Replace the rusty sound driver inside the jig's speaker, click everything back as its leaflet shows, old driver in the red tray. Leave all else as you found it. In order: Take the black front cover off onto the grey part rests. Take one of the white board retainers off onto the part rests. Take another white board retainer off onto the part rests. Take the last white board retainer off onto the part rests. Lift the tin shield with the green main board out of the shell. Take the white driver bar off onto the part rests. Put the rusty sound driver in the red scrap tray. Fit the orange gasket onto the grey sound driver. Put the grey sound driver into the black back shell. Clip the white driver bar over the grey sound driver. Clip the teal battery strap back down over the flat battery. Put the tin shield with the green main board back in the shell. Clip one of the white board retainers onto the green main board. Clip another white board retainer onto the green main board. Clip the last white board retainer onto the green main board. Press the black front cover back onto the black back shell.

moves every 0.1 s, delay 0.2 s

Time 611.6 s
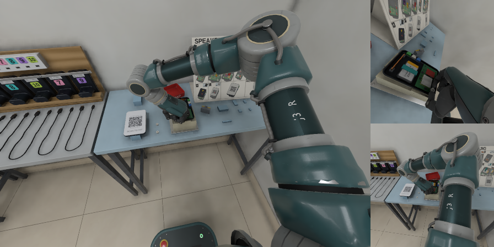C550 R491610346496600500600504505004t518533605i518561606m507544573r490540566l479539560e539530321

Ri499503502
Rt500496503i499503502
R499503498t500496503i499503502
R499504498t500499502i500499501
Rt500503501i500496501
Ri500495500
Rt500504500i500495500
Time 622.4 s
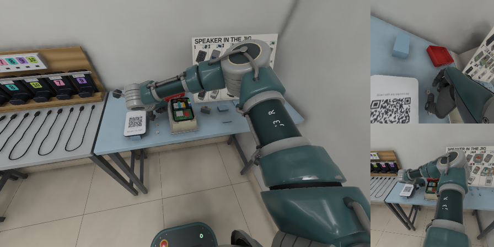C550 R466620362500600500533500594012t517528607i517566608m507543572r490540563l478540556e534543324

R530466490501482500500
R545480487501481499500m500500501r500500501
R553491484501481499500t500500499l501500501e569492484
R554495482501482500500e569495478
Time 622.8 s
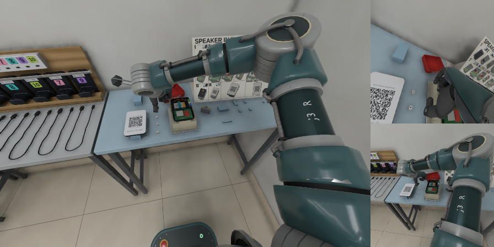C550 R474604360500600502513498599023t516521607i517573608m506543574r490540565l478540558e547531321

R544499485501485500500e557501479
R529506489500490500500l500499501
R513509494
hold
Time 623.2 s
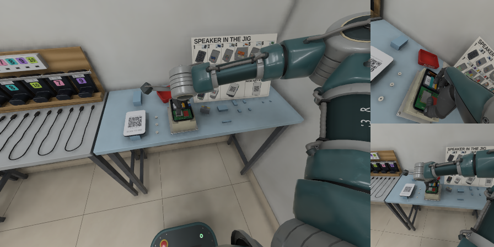C550 R493602354499600503490497599022t516521606i517573608m506543574r490540566l479540559e573529314

R500502499500500499500
hold
hold
hold
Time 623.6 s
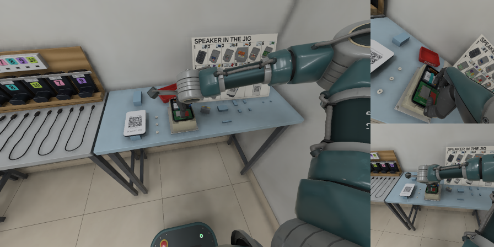C550 R496605353500600503488497599022t516521606i517573608m506543574r490540566l479539560e577531312

R499507498
R499514496500499500500
R499517496
R499511498
R499506499
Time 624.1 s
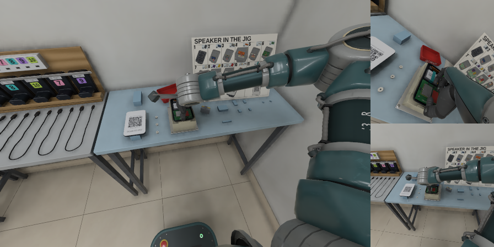C550 R496608353500600503487497599022t516521606i517573608m506543574r490540566l479539560e577532313

hold
hold
Rt500503500i500497500
Rt501505500i501495500
hold
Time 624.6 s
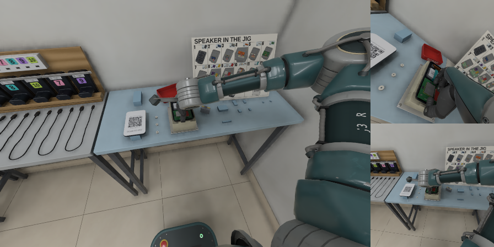C550 R496610353499600503487497599022t516521606i517573608m506543574r490540566l479539560e577534313

Ri501495500
Ri500495500
Rt500501500i500495500
Rt500498500i500499499
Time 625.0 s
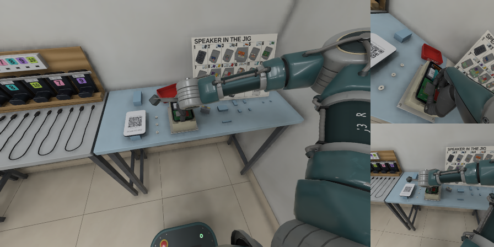C550 R496610353500600502487497599015t517526606i518568608m506543574r490540566l479539560e577534313

Rt500502499i501497498m500500498r500500498l500500499
Rm500500497r500500497l501500497
Rt500504499i500496499m500500497
Rt500504499i500495499m500500497r500500497
Ri501494498m500500497r500500497l500501498
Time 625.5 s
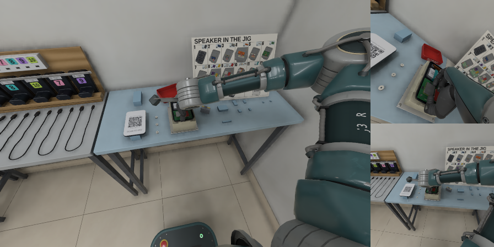C550 R496610353500600503487497599014t517526606i518567607m506543572r490540564l479539558e577534313

Rt500505499i501493498m500500497l500500498
hold
R500495499t500506498i501492497m500500497r500501498l500501498
R501487499
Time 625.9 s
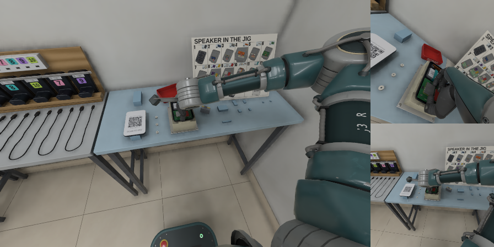C550 R496610353499600503487497599014t517526607i517567608m506543569r490540561l479539555e577534313

R512481498t501508497i502490496m500500497r500501497l501501498
R528482496m500500497l500501498e529493480
R545488494e543499471
R553494493m500501498r499501498l500501498e549507465
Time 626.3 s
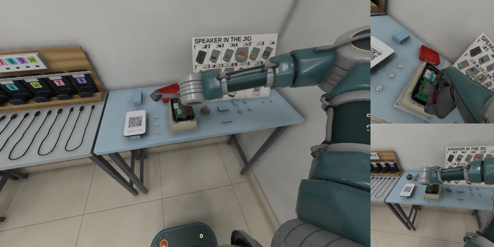C550 R499605352500600503487497599014t517526607i517566608m506543565r490541559l479540553e579532311

R553505493e546515465
R547518494e540521468
R534533496i501491496m500501499r500502499
R517545498e512530495
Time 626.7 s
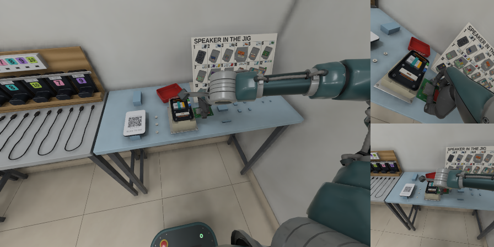C550 R519605350499600503487497599014t518526607i518566608m506544563r490542556l478542551e596534299

R503545499e502527505
R499537499e497521507
R499524499e497511505
R499516498
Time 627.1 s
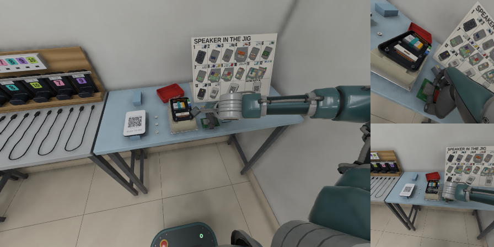C550 R525621350499600502487498599015t518526607i517566608m506545562r490543556l478542551e603545295

R499508499t499509496
R499504499
hold
hold
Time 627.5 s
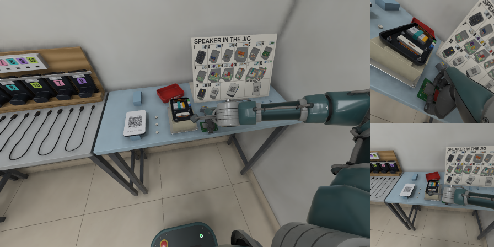C550 R525627350499600503487497599015t518526607i517566608m506545562r490543556l478542551e602548297

Rt500504498i501495498
Rt500500501i500499500
Rt500499500i500501500
Rt500498500i500502500
Rt500497500i500503500
Rt499496500i499503500
Rt499493501i499507500m500499504r500498504l500500502
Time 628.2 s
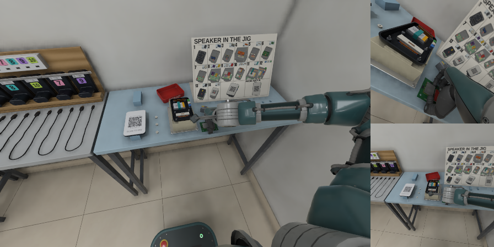C550 R525627350499600503487497599017t518525606i517568608m506545562r490543556l478542551e602548297

Rm500498507r500499503l500499503
Rt499494501i499506500m500499508r500498507l501498506
Ri500501500m500499507r500500504l501498505
R500496499t499497500m500500505r500500504l500500503
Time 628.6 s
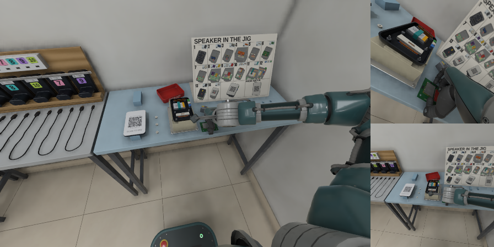C550 R525627350499600503487497599024t517520606i516574608m506543567r490542559l478541553e602548297

R500489499i500498500r500500502l500500502
R500476499t501505500i501495500m500501502r500499503l500500503
R499464498500501500500t502512500i501495500r500499503
R495456499499503500500i501495500m500500501e501480495
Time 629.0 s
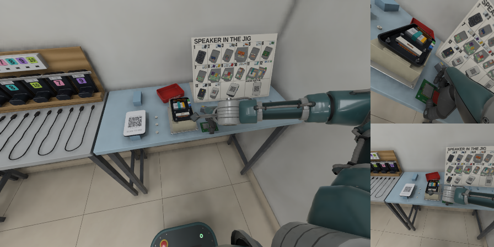C550 R526625350499600502487498599027t516517607i516574608m506543573r490541564l479540558e602547297

R490453501497505500500i501495500
R478460503496507499500t499500500i500499500
R463475506495508499500t499499498i501493497m500500498r500500499l500500499
R452489508495508500500t500496500i500498500m501500500r500499500
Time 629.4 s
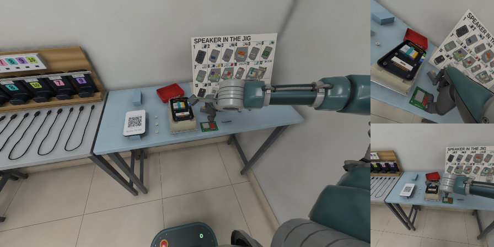C550 R523607350499600500492500600012t518528607i518568608m506544574r490540566l479539560e602540295

R450495509496507500500t501502500i500498500m500500501r500499500e452486534
R461500507497506500500t501508498i501494498m500500499r500500499e460491525
R476506504t500501500i500500501m499500500r500501500
R489509501t500503499i500497499m500500499
